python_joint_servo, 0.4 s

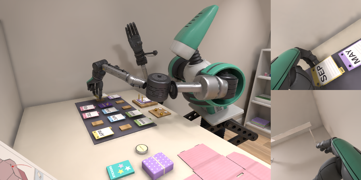R joints 47 14 0 137 88 -17 3, 451 -113 393, 27 88 39, 20 -45 87, 96, tips 15 -12 123, 21 106 124, 4 106 125, -13 107 122, -28 104 102. L joints 112 7 -77 55 93 -64 -17, 682 -95 45, 2 -1 -100, -44 90 -2, 53, tips 15 -12 125, 24 -80 126, 6 -80 125, -10 -41 61, -21 -40 55. Torso joints 82. Base. Camera 578 820 362, -13 -94 -31, -99 13 -1
right.servo_j([0.815, 0.237, 0.008, 2.395, 1.529, -0.288, 0.052])
right.gripper.move(0.096)
right.move_thumb(0.015, -0.012, 0.123)
right.move_index(0.021, 0.106, 0.124)
right.move_middle(0.004, 0.106, 0.125)
right.move_ring(-0.013, 0.107, 0.122)
right.move_little(-0.028, 0.104, 0.102)
left.servo_j([1.957, 0.119, -1.343, 0.964, 1.628, -1.123, -0.304])
left.gripper.move(0.053)
left.move_thumb(0.015, -0.012, 0.125)
left.move_index(0.024, -0.080, 0.126)
left.move_middle(0.006, -0.080, 0.125)
left.move_ring(-0.010, -0.041, 0.061)
left.move_little(-0.021, -0.040, 0.055)
torso.move(0.082)
base.move(0.000, 0.000, 0.000)

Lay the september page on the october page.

right.servo_j([0.812, 0.237, 0.008, 2.395, 1.534, -0.287, 0.046])
left.servo_j([1.961, 0.381, -1.340, 1.482, 1.619, -1.147, -0.072])
left.gripper.move(0.038)
left.move_thumb(0.015, -0.016, 0.125)
left.move_index(0.023, -0.078, 0.125)
left.move_middle(0.006, -0.077, 0.125)
left.move_ring(-0.010, -0.040, 0.061)
left.move_little(-0.021, -0.040, 0.056)
